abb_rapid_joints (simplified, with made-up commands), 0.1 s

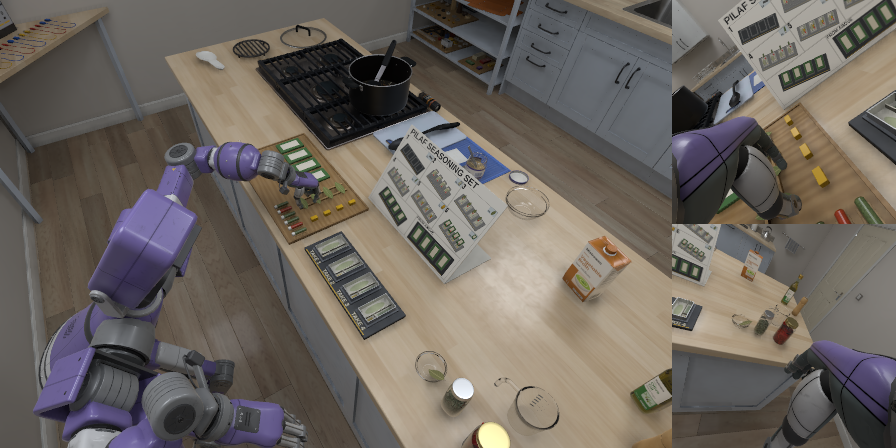R joints 154 72 -76 122 -85 100 -131, 414 -270 1170, 0 0 -100, 100 0 0, 96, tips 15 -12 123, 21 106 124, 4 106 125, -13 107 122. L joints 124 98 -84 116 66 -74 50, 440 482 976, -1 0 -100, -87 -50 1, 22, tips 15 -21 125, 15 -72 126, 6 -43 74, -10 -40 66. Torso joints 366. Base. Camera 539 -464 1953, 0 66 -75, 100 0 0
T_ROB_R: MoveAbsJ [154.1,72.4,-75.6,121.6,-85.5,99.7,-130.6], v10, fine, tool0;
T_ROB_R: g_MoveTo 96.0;
T_ROB_R: Set_thumb [14.9,-12.0,123.1];
T_ROB_R: Set_index [21.1,105.6,124.2];
T_ROB_R: Set_middle [3.9,106.3,125.3];
T_ROB_R: Set_ring [-12.5,106.7,121.6];
T_ROB_L: MoveAbsJ [123.7,97.8,-84.2,116.0,65.8,-73.6,50.2], v10, fine, tool0;
T_ROB_L: g_MoveTo 21.9;
T_ROB_L: Set_thumb [15.1,-20.6,124.7];
T_ROB_L: Set_index [15.1,-71.7,125.6];
T_ROB_L: Set_middle [6.0,-43.4,74.2];
T_ROB_L: Set_ring [-9.8,-40.3,66.1];
Set_torso [366.0];
Set_base [0.0,0.0,0.0];

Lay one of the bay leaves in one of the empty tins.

T_ROB_R: MoveAbsJ [154.4,72.4,-76.0,121.6,-85.4,99.6,-130.6], v20, fine, tool0;
T_ROB_L: MoveAbsJ [127.9,102.3,-89.2,113.1,67.0,-70.0,43.4], v300, fine, tool0;
T_ROB_L: g_MoveTo 22.8;
T_ROB_L: Set_thumb [15.2,-20.2,124.1];
T_ROB_L: Set_index [14.9,-70.8,125.6];
T_ROB_L: Set_middle [6.0,-43.5,74.3];
T_ROB_L: Set_ring [-9.9,-39.8,66.9];
Set_base [-0.1,0.0,0.0];
